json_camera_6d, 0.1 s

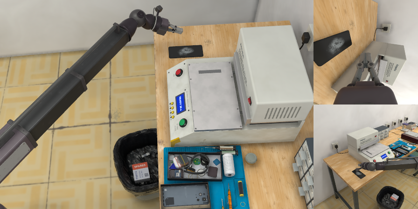R 101 -319 1621, 92 20 34, 40 -51 -76, 0. Camera 2067, -5 -55 -84
{"arm": {"position": [0.101, -0.319, 1.621], "rotation": [-0.024, -0.835, 0.550, 0.396, -0.513, -0.761], "gripper": 0.000}}

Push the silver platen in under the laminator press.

{"arm": {"position": [0.098, -0.296, 1.606], "rotation": [-0.024, -0.835, 0.550, 0.398, -0.513, -0.761], "gripper": 0.000}}
